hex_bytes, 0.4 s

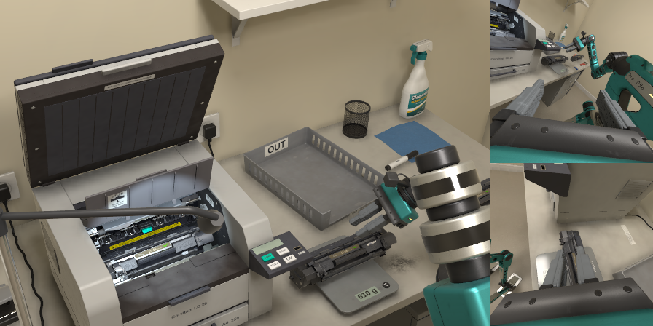R 257 954 1081, -76 65 -6, -36 -34 87, 21. L -12 848 566, 52 21 83, 84 -31 -45, 94. Camera 1146, 0 58 81, 100 0 0

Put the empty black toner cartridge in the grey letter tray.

4F479D89A88E6CB6B3C64800800800800800800000
